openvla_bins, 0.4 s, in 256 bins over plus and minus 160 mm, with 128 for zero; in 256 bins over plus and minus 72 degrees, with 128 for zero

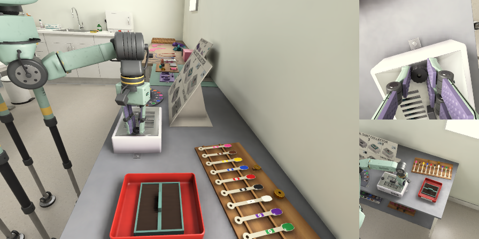R -141 25 580, -5 87 49, -98 -15 16, 23. Base. Camera 415, 5 -87 -50

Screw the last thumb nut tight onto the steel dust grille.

128 128 128 124 201 170 30 128 128 128
